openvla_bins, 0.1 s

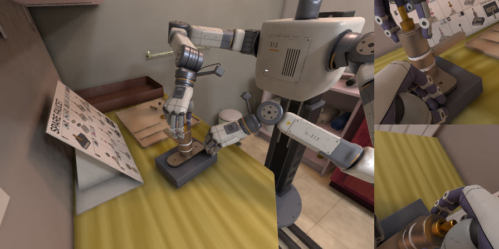R -9 17 551, 6 84 54, -40 51 -76, 51, tips 15 14 125, 24 80 126, 7 79 126, -10 40 66, -22 39 60. L 87 73 624, -28 60 75, 93 0 36, 5, tips 15 -37 124, 21 -57 125, 4 -57 126, -12 -58 121, -28 -59 109. Base. Camera 1314, -6 -84 -54

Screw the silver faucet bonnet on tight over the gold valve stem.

127 128 128 126 105 113 134 128 128 128 128 128 128 128 128 128 128 128 128 128 128 128 128 128 128 128 128 128 13 128 128 128 128 128 128 128 128 128 128 128 128 128 128 128 128 128 128
